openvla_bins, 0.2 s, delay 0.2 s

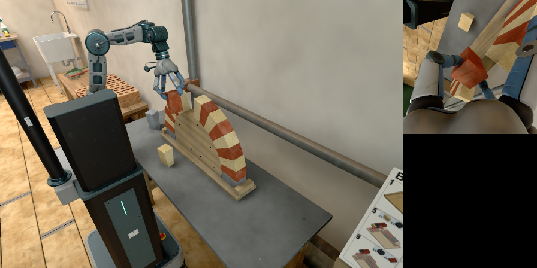R -135 -183 1118, 21 93 31, 88 -31 35, 51, tips 0 -35 157, 127 0 135, 0 35 157, -125 0 136. Base. Camera 821, -7 -83 -56

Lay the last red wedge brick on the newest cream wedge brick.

145 116 139 122 120 119 57 128 128 128 128 128 128 128 128 128 128 128 128 128 128 128
